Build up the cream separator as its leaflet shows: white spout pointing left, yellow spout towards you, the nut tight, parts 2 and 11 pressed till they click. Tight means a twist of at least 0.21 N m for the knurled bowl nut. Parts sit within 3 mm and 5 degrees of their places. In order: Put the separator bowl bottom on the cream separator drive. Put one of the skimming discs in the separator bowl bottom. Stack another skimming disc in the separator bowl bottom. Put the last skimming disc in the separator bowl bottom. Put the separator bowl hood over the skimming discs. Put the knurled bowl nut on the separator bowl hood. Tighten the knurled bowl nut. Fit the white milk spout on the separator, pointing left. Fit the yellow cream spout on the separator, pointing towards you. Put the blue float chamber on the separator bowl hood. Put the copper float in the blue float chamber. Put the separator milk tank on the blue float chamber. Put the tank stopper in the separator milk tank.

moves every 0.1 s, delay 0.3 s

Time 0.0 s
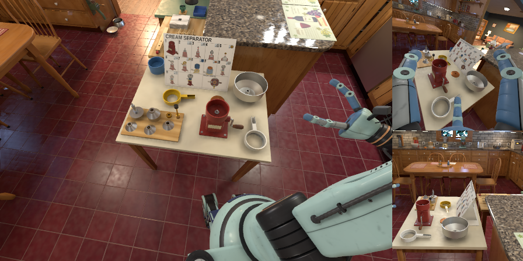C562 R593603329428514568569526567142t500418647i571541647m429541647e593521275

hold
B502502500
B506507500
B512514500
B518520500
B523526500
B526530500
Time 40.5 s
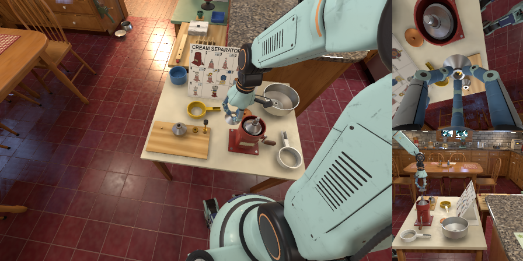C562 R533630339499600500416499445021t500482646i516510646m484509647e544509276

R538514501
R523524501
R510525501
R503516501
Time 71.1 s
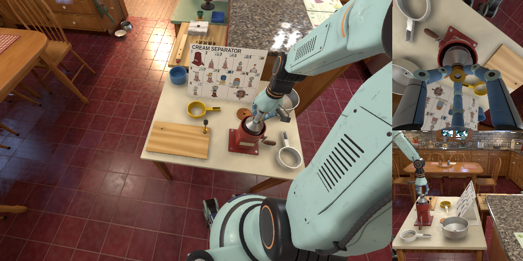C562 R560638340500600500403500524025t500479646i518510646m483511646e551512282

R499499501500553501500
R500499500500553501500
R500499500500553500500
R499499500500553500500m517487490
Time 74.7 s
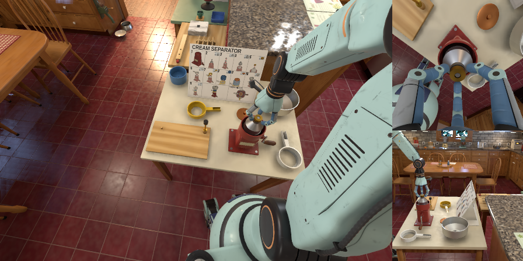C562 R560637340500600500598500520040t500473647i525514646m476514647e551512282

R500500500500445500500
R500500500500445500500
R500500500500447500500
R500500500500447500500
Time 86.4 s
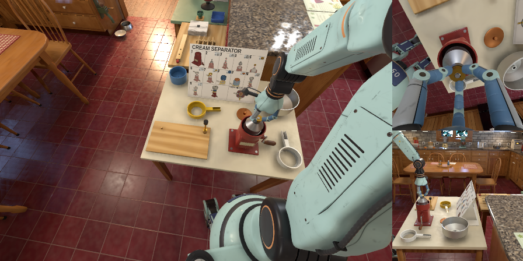C562 R560638340500600500582500558024t500480646i518507646m484514646e551512282

R500499499500530500500
R500499499500523500500
Ri459486467m532468466
hold
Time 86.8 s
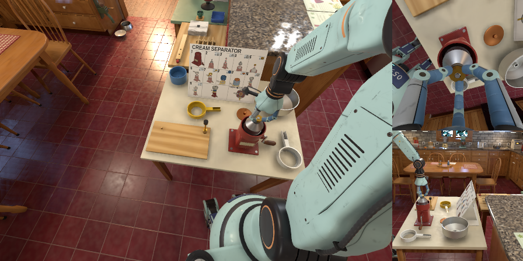C562 R560638340500600500588500548024t500480646i517508646m484514646e551512282

Ri456487465m534473467
hold
hold
R500499500500508500500
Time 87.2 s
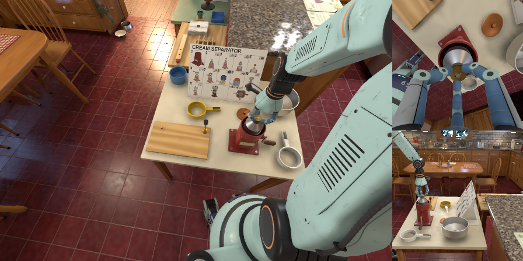C562 R560638340500600500595500531023t500481646i520506646m483509645e551512282

R500499500500514500500
R500499500500511500500i455488465
hold
Rt501531481i454489464
hold
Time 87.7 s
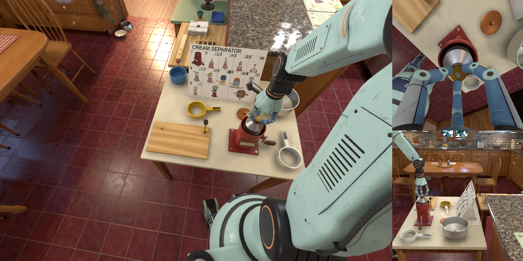C562 R560638340500600500598500522023t500481646i520506646m483509645e551512282

Rt501524487i461488473m528478478
R501498500t500508496i486496494m511491494
R501497500t500499500i501500500m499500500
R500494501t500497500i502502500m497501500
R501490500t500496500i503503500m495502500
R508487496500502500500t500483500i513512500m485509500
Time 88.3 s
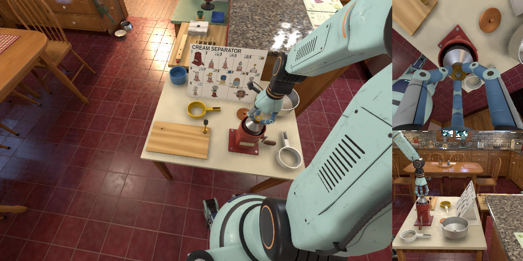C562 R560638340500600500598500519025t500480646i521506647m483510646e551512282

R517487492499503500500t500472500i521517499m476514500
R530491487499505500500t500465500i528520499m470518500
R540499482500506500500t500464500i531520500m468519500
R545506479500506500500t500473500i525516500m475515500
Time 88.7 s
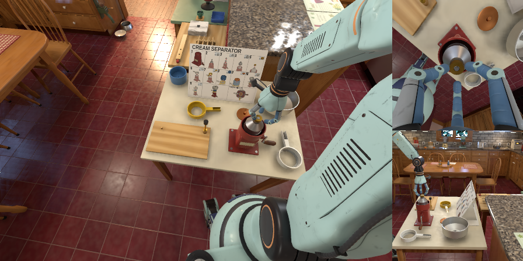C562 R563633339500600501599500517047t500468647i529513647m473515646e551510279

R547510478499506499500
R548513478499506499500t500493499
R547515478499506499500t500497500
R545520478499506499500t500499500m499501500
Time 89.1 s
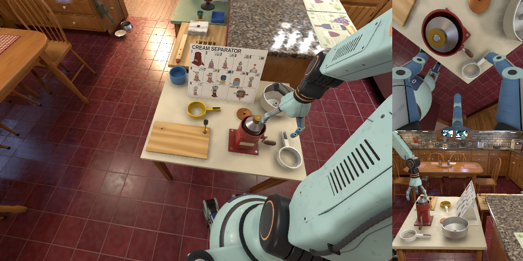C562 R581633331499600500600501508129t500427647i563536647m437536647e554509276

R542527480500506499500t500501500
R537535483500506499500t500501500
R530541486499506499500
R521548490499506499500
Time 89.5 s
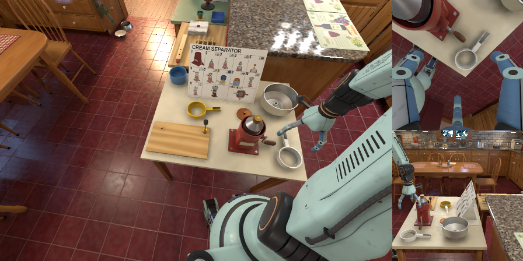C562 R598639323499600500600501500137t500422647i566538647m434538647e563512279

R514551493500505498500
R507550496500505498500
R502548498500506499500
R499542500500505500500
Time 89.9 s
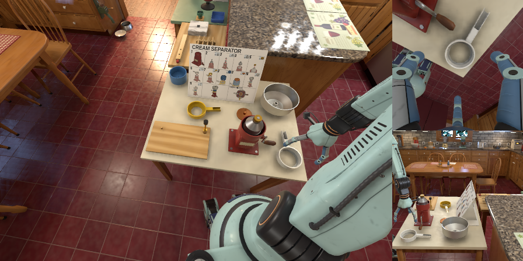C562 R613660317499600499599501489137t500423647i566538647m434538647e578521289

R499531500500503499500
R500517500
hold
hold
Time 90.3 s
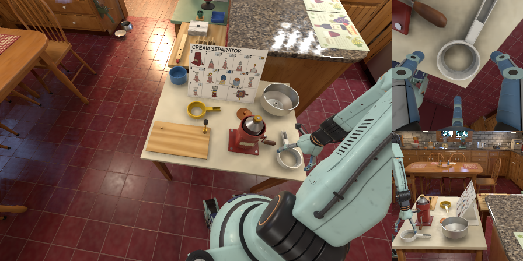C562 R614679316500600499598500482137t500423647i566538647m434538647e589534300

R499500500
R499502500t500505500i496498500m504498500
R500511500501500501500
R501520500t500504500m504498500
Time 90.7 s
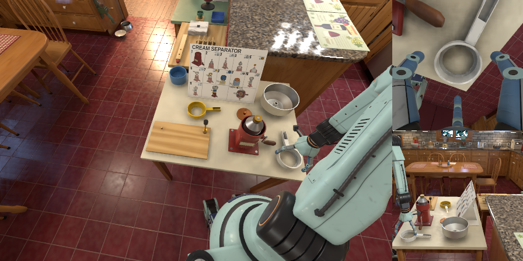C562 R614682316501600499598499481137t500423647i566538647m434538647e591537302

R502521500t500502500i497498500m503498500
R501518501t500502500i497498500m503498500
R500512501501500500500t500502500i497498500m503498500
R500508500t500503500i497498500m503498500
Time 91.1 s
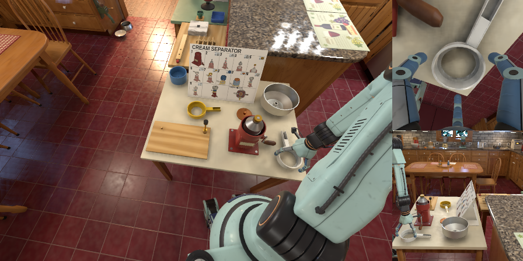C562 R614688316500600500598500481127t500428647i562536647m438536647e593541304

Rt500503500i496498500m503498500
R500501500t500503500m504498500
Rt500503500i496498500m504498500
Rt500503500i496498500m504498500
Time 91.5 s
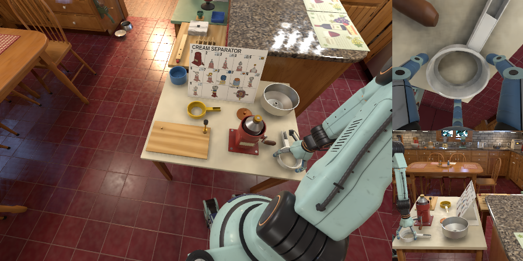C562 R614693317500600501598501481119t500432647i558533647m442534647e596546307

Rt500503500i501500500m504498500
Rt500499500i499499500m501499500
Rt500504501i492496501m507496501
Rt500510501i483491501m515491501
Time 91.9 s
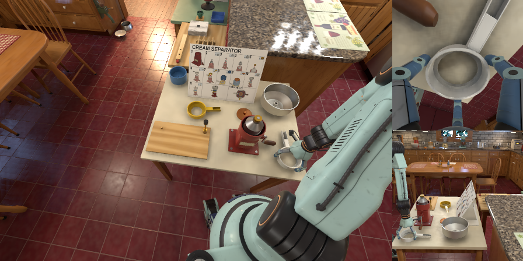C562 R614693317500600501598501481112t500436647i555532647m445532647e596546307

Rt500516500i477487499m522487499
Rm522488499
R499498500t500515500
R500490500500498500500
R500479500500495500500
R500468500500490500500
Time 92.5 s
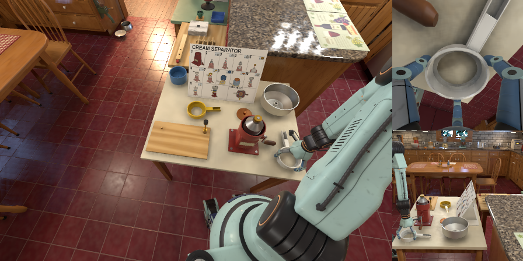C562 R614693317499600501598501481108t500437647i554530647m447530647e596546307

R500459500500486500500
R500452500500483500500
R500450501500482500500
R498449502500481500500
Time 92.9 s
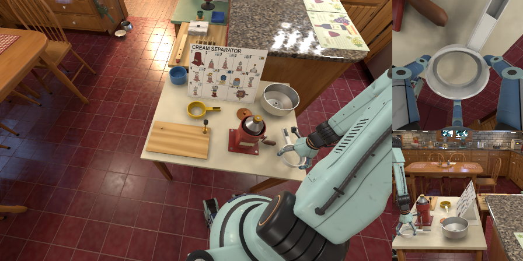C562 R614685317499600501599501489108t500437647i554530647m447530647e593539303

R494450503499481500500
R489452505499482501500
R484453508500482501500
R478456511500481500500
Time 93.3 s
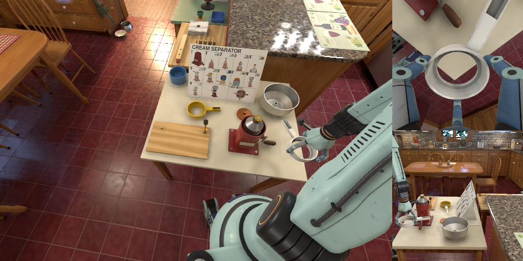C562 R613660317500600501598500520108t500437647i554530647m447530647e582524291

R472459513500481500500
R468465516500482501500
R465470518500482501500
R462474519500481501500
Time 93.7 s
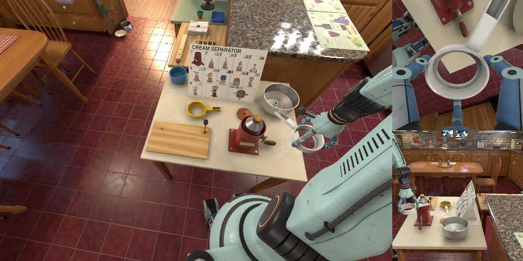C562 R605640320500600500588500547108t500437647i554530647m447530647e567513280

R459476519500481501500
R457478520500481501500
R457481520500482501500
R456489521500482501500
